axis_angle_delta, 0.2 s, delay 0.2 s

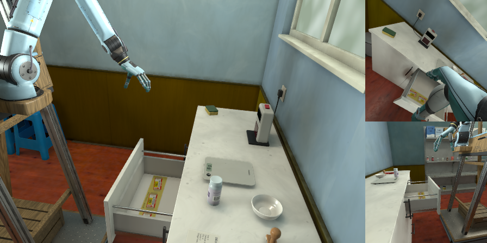R 535 303 499, 0 0 -100, 100 0 0, 96, tips 15 -12 123, 21 106 124, 4 106 125, -13 107 122, -28 104 102. Camera 912 -879 925, -10 89 -44, 99 14 6

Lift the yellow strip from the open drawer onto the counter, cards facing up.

position: 0.3 -0.2 -0.5; rotation: -0.02 0.01 1.00 2.5; gripper: 9.2; thumb: 0.0 0.7 0.1; index: 0.0 -0.7 0.1; middle: 0.0 -0.7 0.0; ring: 0.0 -0.7 0.0; little: 0.0 -0.5 0.3
